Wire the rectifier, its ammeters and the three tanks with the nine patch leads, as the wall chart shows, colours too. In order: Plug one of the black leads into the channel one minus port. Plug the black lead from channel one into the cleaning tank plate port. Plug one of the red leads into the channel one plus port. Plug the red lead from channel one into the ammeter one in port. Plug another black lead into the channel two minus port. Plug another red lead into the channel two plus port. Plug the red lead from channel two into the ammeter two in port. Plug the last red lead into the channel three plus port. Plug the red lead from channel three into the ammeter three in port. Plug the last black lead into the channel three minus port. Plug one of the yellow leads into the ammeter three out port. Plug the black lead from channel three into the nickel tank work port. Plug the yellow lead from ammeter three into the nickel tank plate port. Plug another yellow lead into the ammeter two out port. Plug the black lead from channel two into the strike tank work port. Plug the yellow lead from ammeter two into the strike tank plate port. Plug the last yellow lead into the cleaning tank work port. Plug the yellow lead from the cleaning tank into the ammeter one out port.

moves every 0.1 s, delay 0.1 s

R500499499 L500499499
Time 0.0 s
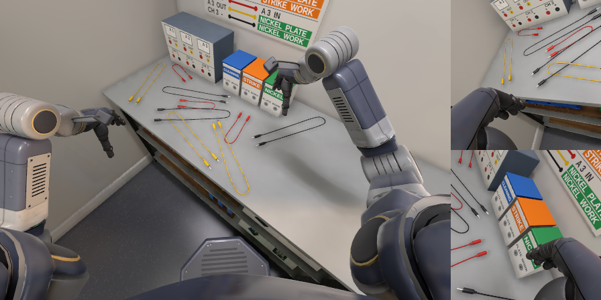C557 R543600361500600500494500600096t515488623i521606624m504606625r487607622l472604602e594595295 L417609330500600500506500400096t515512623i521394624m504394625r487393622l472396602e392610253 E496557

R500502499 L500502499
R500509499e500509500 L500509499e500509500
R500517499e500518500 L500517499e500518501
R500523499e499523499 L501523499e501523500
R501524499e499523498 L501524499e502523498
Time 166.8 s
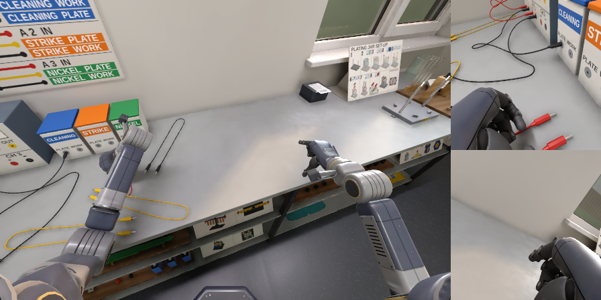C546 R568621354485587547500452588072t515488623i516605624m506544574r490540566l479539560e594624240 L396637362479588542589500545010t518470607i518435608m506456574r490459566l478460559e418620281 E500546

L500503504501497500500
L499500501501499500500
hold
hold
L498504503t500499500
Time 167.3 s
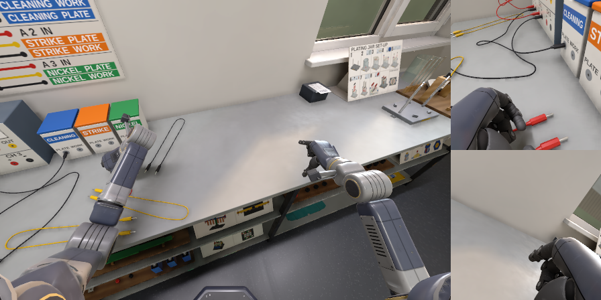C546 R568620354485587547500452588072t515488623i516605624m506544574r490540566l479539560e594624240 L396638364477587543588500548010t518470607i518435608m506456574r490459566l478460559e419619283 E500546

L496509508500499499500t500496498i500503498m500500499
L494512511t500499500i500502500m499500500
L493515511500499500500t500496498i500504498m500500499r500500499
L495514509500499500500t501492497i501507497m500500497r500500497l500500498
L497512506500499500500t501488495i502511495l501500497
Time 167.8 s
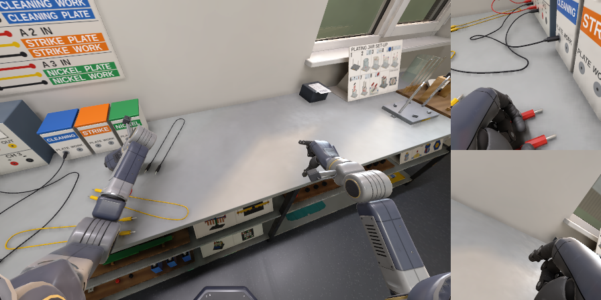C546 R568621354485587547500452588072t515488623i516605624m506544574r490540566l479539560e594624240 L393645369476588542587500549005t518467606i518438607m506457574r490459565l478460559e420617285 E500546

L498509503t500503502i500498502m500500501r500500502l500501501
L499507500r500500502l500500502
L499507499t498512505i498491505l500500502
Lt499506502i498492505m500500501r500500501
Lt500502500i498493505
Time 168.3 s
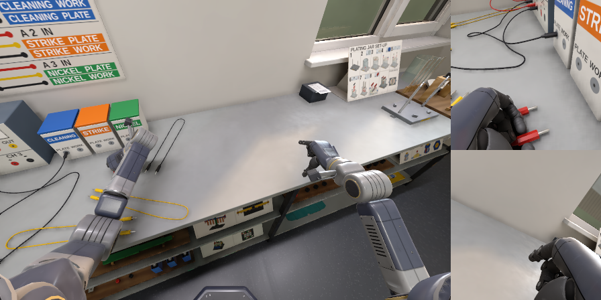C546 R568621355485587547501452588072t515488623i516605624m506544574r490540566l479539560e594624240 L392648371476587542587500550007t517469607i518438606m506457574r490460565l478461559e420617287 E500546

L500502500t500499500i499499501
hold
hold
Li500501500
Lt500496500i501504500
Li501505500
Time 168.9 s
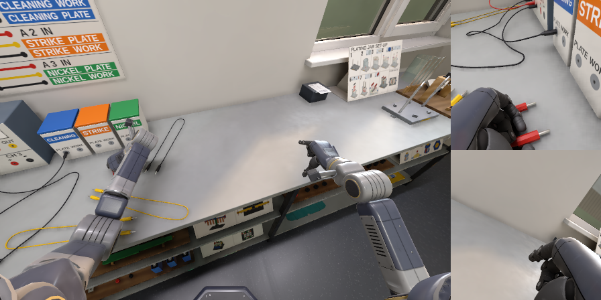C546 R568621354485587547501452588072t515488623i516605624m506544574r490540566l479539560e594624240 L392648371476588542587500550008t518469606i518436608m506457574r490460566l479461559e421617287 E500546

Lt500496500
Li500505500
Li500505500
Lt500503500i499500500
Lt500500499i500501499r500500499
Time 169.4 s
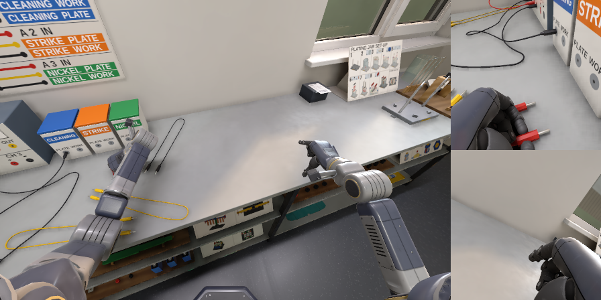C546 R568621354485587547500452588072t515488623i516605624m506544574r490540566l479539560e594624240 L392648371476587542587500550001t518465607i518442608m506457574r490460566l479461559e420617287 E500546

Lt500497498i501503498m500500497r500500497l500500497
Lt500495498i501504498l501500497
Lm500500497r500500497
Lt500495498i501505498m500500497r500500497l501499498
Lm500500497l501500498
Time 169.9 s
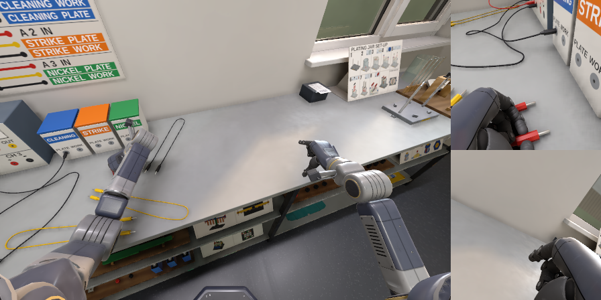C546 R568621354485587547500452588072t515488623i516605624m506544574r490540566l479539560e594624240 L392649371476588542587500550000t518465605i519443607m506457571r490460563l479461557e421617287 E500546

Lt500495498m500500497r500500497l500500498
L500500498m500500497r500500497l500500498
L500497498
L499493498t500496499i500504499m500500497r500499497l500499498
L496487497t500498499i500503499
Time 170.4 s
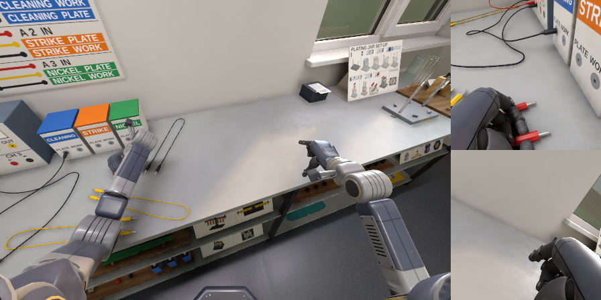C546 R568621354485587547500452588072t515488623i516605624m506544574r490540566l479539560e594624240 L392648370476588542587500550000t518465605i519443607m506457567r490460559l479460554e421617286 E500546

L493484494i500502500m500499499r499498499l500499499
L490482492t500498499i500502499r499499501e490497497
L488480490m500499501l500500501
L485476488i500503499m500500502
L482474486500500499500
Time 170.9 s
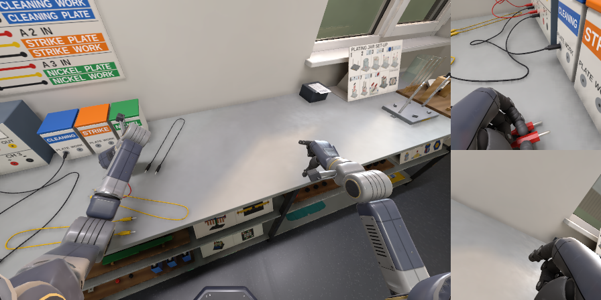C546 R568621354485587547500452588072t515488623i516605624m506544574r490540566l479539560e594624239 L388640367476588542587500550001t518465605i519443608m506456565r490458558l478459552e417616285 E500546

L479472484501501498500
L477470482501501498500
L475469480501501498500
L475469480501501498500
L478473482e484493494
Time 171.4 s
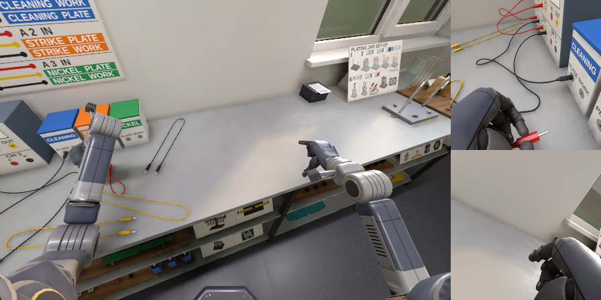C546 R568621354485587547500452588072t515488623i516605624m506544574r490540566l479539560e594624240 L376624359480588543587496549000t518465606i518443608m506456567r490458559l478459553e410615281 E500546

L482478486500501499500
L486484489
L490488492
L495493495
hold
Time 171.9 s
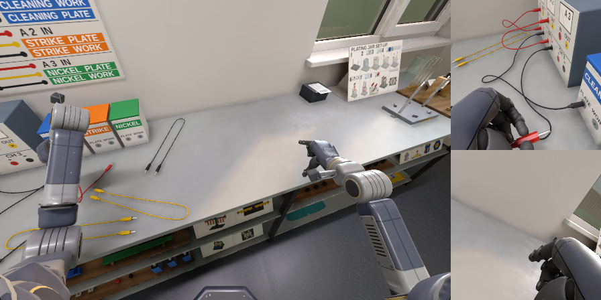C546 R568620354485587547500452588072t515488623i516605624m506544574r490540566l479539560e595624240 L367613352482588544588494547000t518465606i518443608m506456567r490458559l478459553e404612279 E500546

hold
hold
hold
B502507502
B505520507
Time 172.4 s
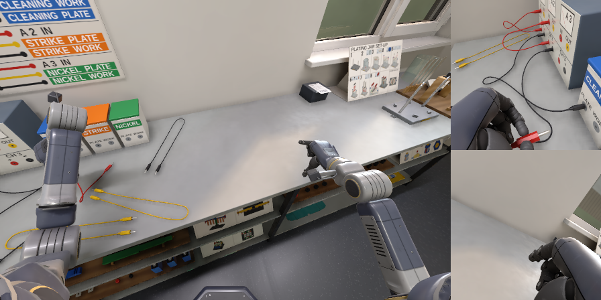C546 R568620354485587547500452588072t515488623i516605624m506544574r490540566l479539560e594624240 L367613351482588544588494548000t518465606i518443608m506456567r490458559l478459553e403612278 E500546

B508534513
Lt501497500i501503498r500500501l501500501 B510545518
B512551519
B512550519
B510544517
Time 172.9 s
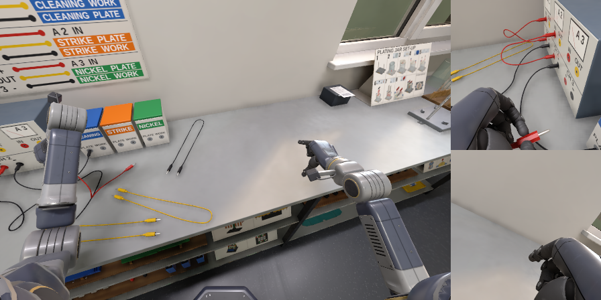C546 R567620354485587547500452588072t515488623i516605624m506544574r490540566l479539560e595624240 L366613351482588544588494548000t518465606i519444608m506456567r490458559l479459554e403612278 E500546

B508533512
B504518506
hold
hold
hold
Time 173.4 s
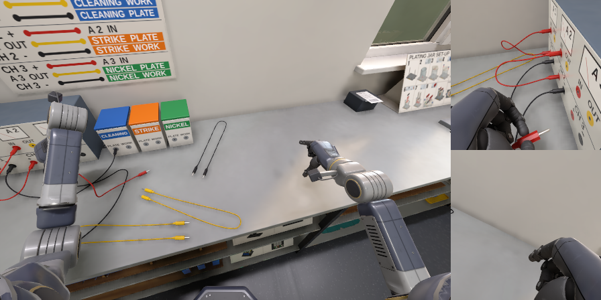C546 R569620354486587547500452588072t515488623i516605624m506544574r490540566l479539560e596624239 L368613351482588544588494547000t518465607i519444608m506456567r490458560l479459554e405612278 E500546

hold
hold
hold
hold
hold
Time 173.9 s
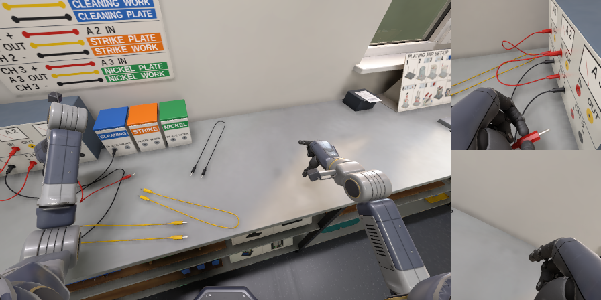C546 R568620354485587547500452588072t515488623i516605624m506544574r490540566l479539560e595624240 L367613351482588544588494548000t518465607i519444608m506456567r490458560l479459554e404612278 E500546

hold
hold
hold
L497505492501501498500
L493511483502502496500
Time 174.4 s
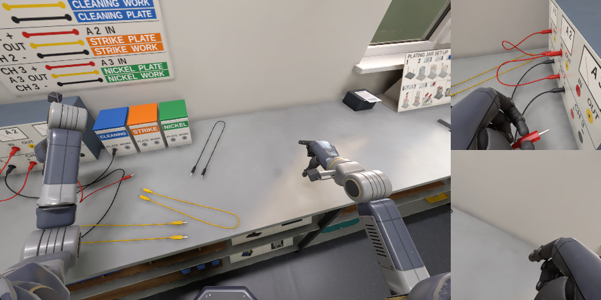C546 R568620354485587547500452588072t515488623i516605624m506544574r490540566l479539560e594624240 L367613351482588544588494547000t518465607i519444608m506456567r490458560l479459554e403612278 E500546

L487518476503504493500
L481524474503507491500
L474530480504508489500
L470534490504508488500
L470531506503506490500i500504498
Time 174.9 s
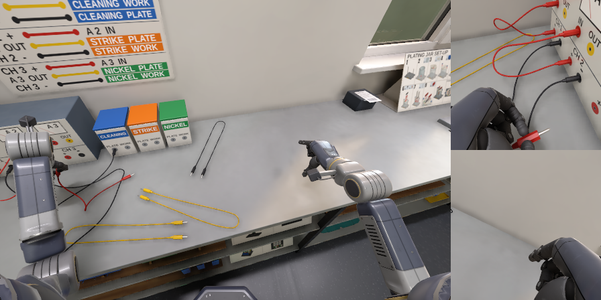C546 R568620354485587547500452588072t515488623i516605624m506544574r490540566l479539560e594624240 L357626341502587550590476537000t518465607i519444608m506456567r490458560l479459554e405620266 E500546

L473525521502505492500t500496498m500500499r500500499l500500499e487487508
L480517529501504495500t501496498i501505497r500500498
L486511529501502497500t501495497m500499498r500499498l500499498
L491506526t501494497i501506496m500499498r500499498
L494502523m500499498r500499498l500499498
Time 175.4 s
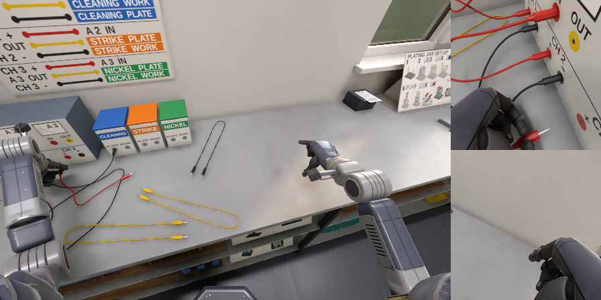C546 R568620354485587547500452588072t515488623i516605624m506544574r490540566l479539560e595624240 L346638353517584552589464529000t519465606i519444608m506455565r490458558l478459552e400614270 E500546

L496500517500500500500m500500498
L497499512
Lt500495498i501505497
L500498501t500497499i501504498
Li501503499m500500502r500500501l501501501
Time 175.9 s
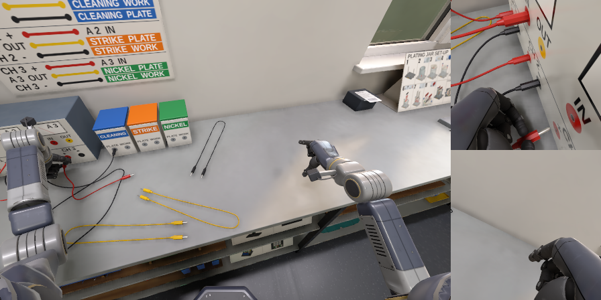C546 R568620354485587547500452588072t515488623i516605624m506544574r490540566l479539560e595624240 L344638360517584551589464529000t519465606i519444608m506455563r490457556l478458551e398608276 E500546

Lr500501502l501501502
Li500503498m500501503
hold
hold
hold
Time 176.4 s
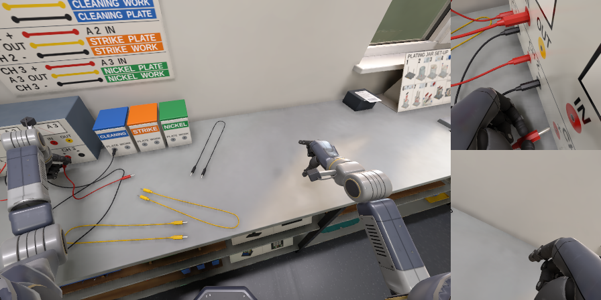C546 R568620354485587547500452588072t515488623i516605624m506544574r490540566l479539560e595624240 L344638360517584551589464529000t518465607i518444608m506456566r490458558l479459553e398608276 E500546

hold
hold
hold
hold
hold
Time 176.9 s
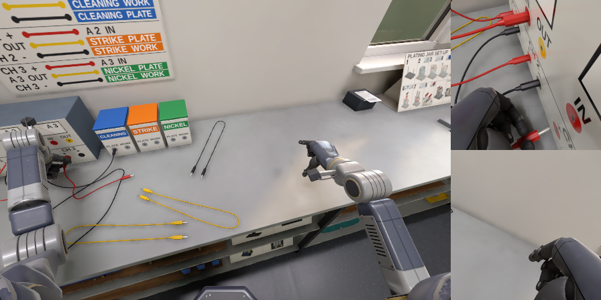C546 R568620354485587547500452588072t515488623i516605624m506544574r490540566l479539560e595624240 L344638360517584551589464529000t518465607i518444608m506456566r490458558l479459553e398608276 E500546

hold
hold
hold
L500499501499506500500
L500499502497511499500
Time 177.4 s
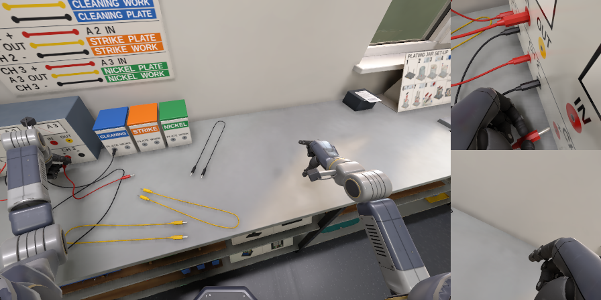C546 R568620354485587547500452588072t515488623i516605624m506544574r490540566l479539560e595624240 L344638360518584551589464528000t518465607i518444608m506456566r490458558l479459553e398608276 E500546

L499499502498507499500
L499499502
L500499502
L500498503
hold
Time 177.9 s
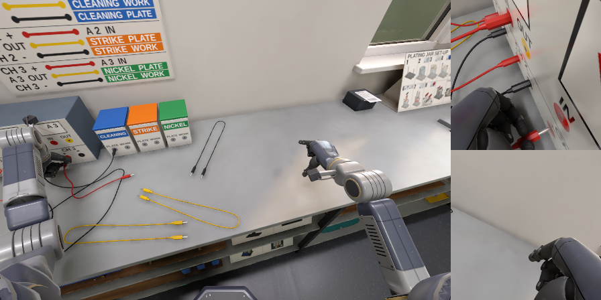C546 R568620354485587547500452588072t515488623i516605624m506544574r490540566l479539560e595624240 L343638362523585547591464521000t518465607i518444608m506456566r490458558l479459553e397606278 E500546

L500499501
L500499501
hold
hold
hold
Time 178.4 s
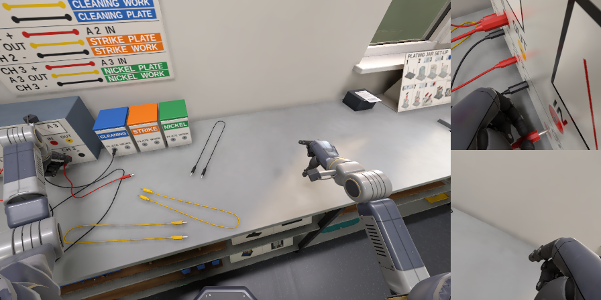C546 R568620354485587547500452588072t515488623i516605624m506544574r490540566l479539560e595624240 L343638363523585547591464521000t518465607i518443608m506456566r490458558l479459553e397605279 E500546

L500499500t500495497i501506497m500500501r500500501l500501501
L500498502499501500500t501491495i502509495l500500501
L500497503t501489494i502511493m500499499r500499499l500500499
L500498503t502487493i503513492m500499498r500499498
L500497503t502485492i503515490m500500497l500499498
L499497503t503483490i504517488m500500498r500499498
